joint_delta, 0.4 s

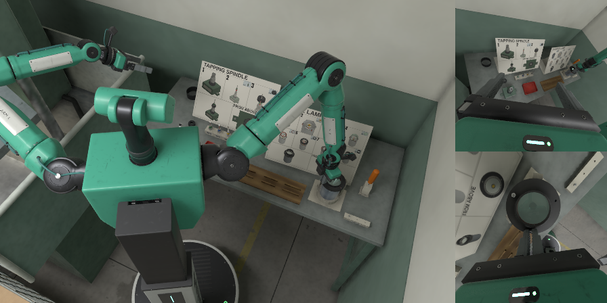R joints -43 132 -54 112 -121 -16 129, 204 -660 967, -1 0 -100, -96 -29 1, 6. L joints 126 45 -117 113 135 -28 173, 562 43 1346, 23 -78 -58, -85 -45 27, 110. Torso joints 792. Base. Camera -562 -188 2283, 59 -5 -81, -9 -100 -1

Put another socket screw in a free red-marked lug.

R497502502499500498502515 B500500500
